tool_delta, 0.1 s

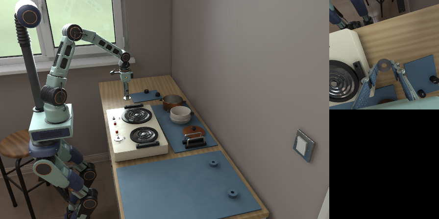R -258 895 1781, 1 100 1, -25 -1 97, 43. Base. Camera 1009, 0 49 87, 100 0 0

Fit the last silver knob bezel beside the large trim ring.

R524454490501501500490 B500500500
